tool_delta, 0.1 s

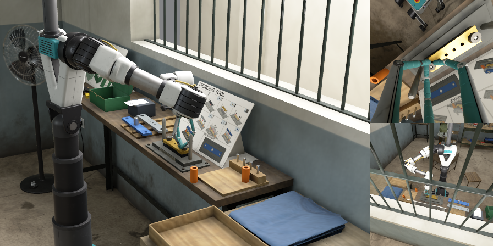R -2 846 2059, -1 100 -1, 58 1 82, 9, tips 0 -8 196, 6 8 197, -6 -13 192. Base. Camera 916, 0 34 94, 100 -1 0

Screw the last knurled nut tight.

R492505499499499507527t500525490i470478483m531499488 B500500500
